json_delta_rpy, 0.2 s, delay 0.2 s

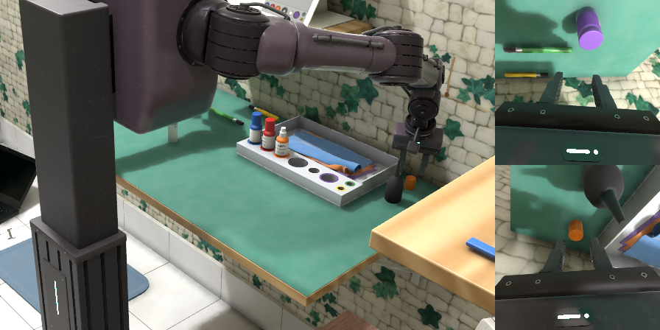R 671 -245 57, 26 14 -96, -50 87 0, 38. L 557 407 109, 55 15 -82, -6 99 14, 45. Base. Camera -694 -990 852, 64 61 -48, 71 -71 5

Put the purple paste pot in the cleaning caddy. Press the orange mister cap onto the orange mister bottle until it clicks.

{"left": {"position": {"x": -13.1, "y": 6.1, "z": -3.9}, "rotation": {"roll": -2.6, "pitch": 2.8, "yaw": 1.8}}}
